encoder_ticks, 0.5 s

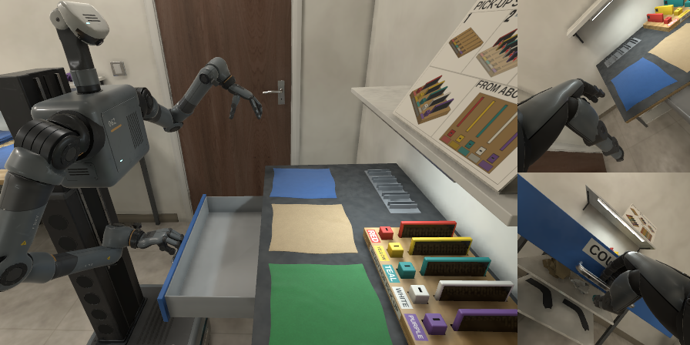R joints -24 35 -72 97 -101 -71 120, 232 -46 694, 64 0 -76, 76 -1 64, 23, tips 17 27 123, 25 67 124, 6 66 124, -14 67 121. L joints -1 57 26 137 61 -98 27, 451 379 1051, 0 0 -100, -100 0 0, 96, tips 17 13 122, 29 -106 124, 6 -107 125, -18 -107 121. Torso joints 619. Base. Camera 577 -812 1379, -6 89 -45, 100 4 -5
1772,2442,1229,3157,904,1238,3417,23,17,27,123,25,67,124,6,66,124,-14,67,121,2034,2696,2342,3611,2738,937,2357,96,17,13,122,29,-106,124,6,-107,125,-18,-107,121,619,0,0,2048

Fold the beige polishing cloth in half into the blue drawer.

1724,2485,1207,3259,885,1216,3355,57,17,10,123,27,83,124,6,84,124,-16,83,121,2081,2717,2232,3597,2691,974,2411,64,17,-8,124,27,-85,125,6,-85,125,-16,-85,121,619,0,0,2048
